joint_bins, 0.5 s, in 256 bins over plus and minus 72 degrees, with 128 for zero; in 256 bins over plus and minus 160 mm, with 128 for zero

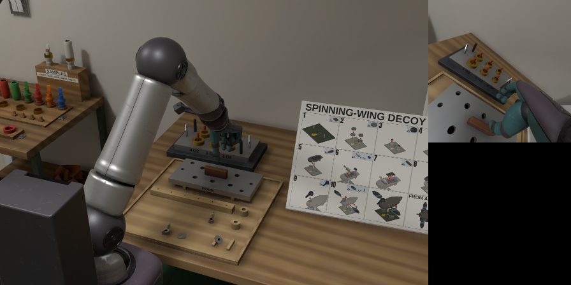R joints 21 35 18 96 -27 14 17, 636 -49 103, 1 0 -100, 100 -5 1, 50, tips 15 17 125, 24 82 126, 6 81 126, -10 40 66, -21 39 60. Torso joints 687. Base. Camera -688 -551 943, 81 32 -49, 36 -93 -1

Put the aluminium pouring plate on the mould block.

127 127 126 133 128 124 129 83 128 133 127 128 121 128 128 122 127 128 128 126 128 128 127 128 128 128 128
